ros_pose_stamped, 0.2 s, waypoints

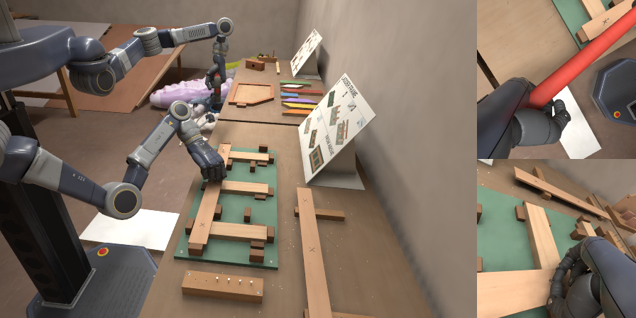R 489 78 33, 11 -8 -99, 80 -59 14, 0, tips 18 39 106, 20 51 107, 7 44 65, -10 42 58, -22 41 53. L 379 474 200, -73 -25 -64, -68 10 73, 0, tips 34 -65 102, 20 -42 64, 5 -40 64, -10 -37 60, -22 -34 57. Base. Camera 616 -606 573, -7 83 -55, 99 10 3
right_pose: {position: {x: 0.4890, y: 0.0778, z: 0.0327}, orientation: {x: 0.891, y: 0.449, z: 0.032, w: 0.063}}
right_gripper: {position: 0.0000}
right_thumb: {thumb_x: 0.0177, thumb_y: 0.0395, thumb_z: 0.1057}
right_index: {index_x: 0.0196, index_y: 0.0509, index_z: 0.1074}
right_middle: {middle_x: 0.0068, middle_y: 0.0441, middle_z: 0.0654}
right_ring: {ring_x: -0.0100, ring_y: 0.0418, ring_z: 0.0583}
right_little: {little_x: -0.0221, little_y: 0.0407, little_z: 0.0527}
left_pose: {position: {x: 0.3792, y: 0.4737, z: 0.1998}, orientation: {x: 0.642, y: -0.639, z: -0.188, w: 0.380}}
left_gripper: {position: 0.0000}
left_thumb: {thumb_x: 0.0344, thumb_y: -0.0648, thumb_z: 0.1025}
left_index: {index_x: 0.0202, index_y: -0.0421, index_z: 0.0637}
left_middle: {middle_x: 0.0049, middle_y: -0.0402, middle_z: 0.0640}
left_ring: {ring_x: -0.0101, ring_y: -0.0368, ring_z: 0.0600}
left_little: {little_x: -0.0221, little_y: -0.0342, little_z: 0.0573}
base: {forward: 0.0000, left: 0.0000, turn_left: 0.000}

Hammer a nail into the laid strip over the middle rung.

right_pose: {position: {x: 0.4891, y: 0.0778, z: 0.0312}, orientation: {x: 0.890, y: 0.450, z: 0.032, w: 0.064}}
right_thumb: {thumb_x: 0.0177, thumb_y: 0.0360, thumb_z: 0.1057}
right_index: {index_x: 0.0191, index_y: 0.0539, index_z: 0.1073}
right_middle: {middle_x: 0.0067, middle_y: 0.0443, middle_z: 0.0651}
right_ring: {ring_x: -0.0102, ring_y: 0.0418, ring_z: 0.0589}
right_little: {little_x: -0.0215, little_y: 0.0409, little_z: 0.0529}
left_pose: {position: {x: 0.3795, y: 0.4732, z: 0.2007}, orientation: {x: 0.640, y: -0.642, z: -0.180, w: 0.382}}
left_thumb: {thumb_x: 0.0342, thumb_y: -0.0660, thumb_z: 0.1016}
left_index: {index_x: 0.0212, index_y: -0.0431, index_z: 0.0597}
left_middle: {middle_x: 0.0047, middle_y: -0.0412, middle_z: 0.0620}
left_ring: {ring_x: -0.0106, ring_y: -0.0434, ring_z: 0.0518}
left_little: {little_x: -0.0224, little_y: -0.0411, little_z: 0.0470}
base: {forward: -0.0001, left: 0.0000, turn_left: 0.000}
